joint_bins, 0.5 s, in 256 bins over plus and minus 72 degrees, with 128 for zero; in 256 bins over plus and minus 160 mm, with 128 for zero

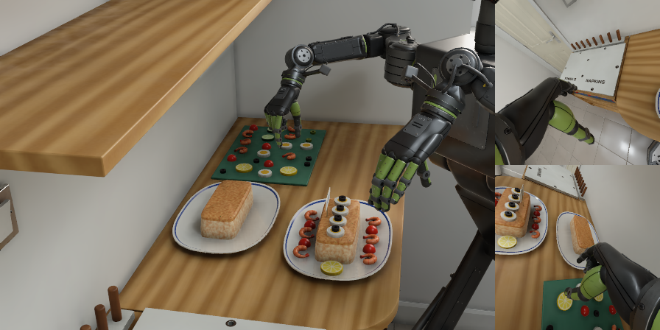R joints 98 132 -101 121 108 -60 -30, 218 -468 140, -4 15 -99, 96 27 0, 40, tips 15 9 125, 15 84 126, 6 44 74, -10 40 66, -22 39 60. L joints 96 51 -66 125 74 -99 68, 430 178 317, 0 0 -100, -100 0 0, 96, tips 15 12 123, 21 -106 124, 4 -106 125, -13 -107 122, -28 -104 102. Torso joints 434. Base. Camera 1171 915 858, -46 -78 -43, -85 52 -4

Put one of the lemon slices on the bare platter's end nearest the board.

137 131 103 106 131 133 99 107 128 128 128 128 128 128 128 128 128 128 128 128 128 128 128 128 128 128 128 128 128 128 255 128 128 128 128 128 128 128 128 128 128 128 128 128 128 128 127 128 128 128
